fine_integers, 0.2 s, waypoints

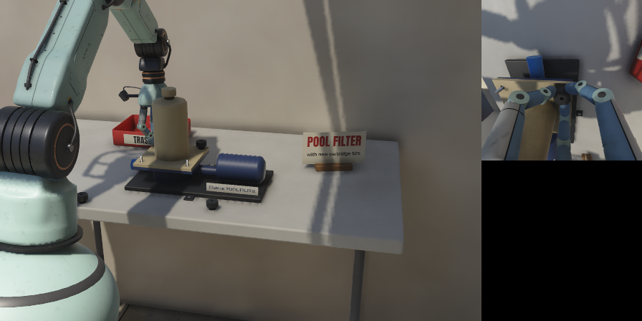R 498 113 849, -11 -9 -99, 94 -32 -8, 21, tips 0 -18 146, 19 4 145, -12 13 145. Base. Camera -736 -735 1389, 83 41 -38, 44 -90 -1
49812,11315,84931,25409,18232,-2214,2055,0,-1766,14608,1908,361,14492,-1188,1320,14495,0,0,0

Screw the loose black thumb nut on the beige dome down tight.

49883,11314,84936,26735,16422,-2224,597,0,620,13274,-1510,-107,12495,888,-1289,12507,-1,-7,-3
